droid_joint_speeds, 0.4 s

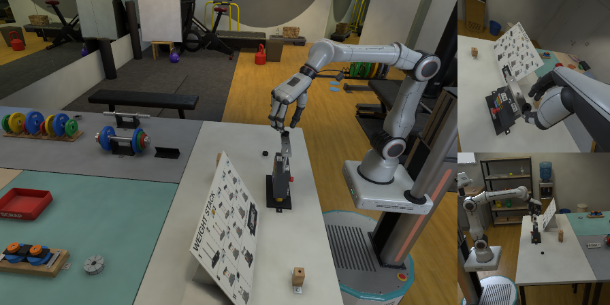R joints -12 -7 96 0 67 -49, 552 185 295, 2 1 -100, 79 61 2, 42, tips 23 36 177, 33 99 178, 9 99 178, -14 57 93, -31 56 84. Torso joints 408. Base. Camera 690 1160 807, 7 -83 -56, -99 -10 3

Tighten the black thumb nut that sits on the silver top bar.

[0.00, -0.01, 0.01, 0.00, 0.00, -0.01, 0.68, -0.002, -0.003, -0.001, 0.000, 0.000, 0.000, 0.000, 0.000, 0.000, 0.000, 0.000, 0.000, 0.000, 0.000, 0.000, 0.000, 0.000, -0.001, -0.002]
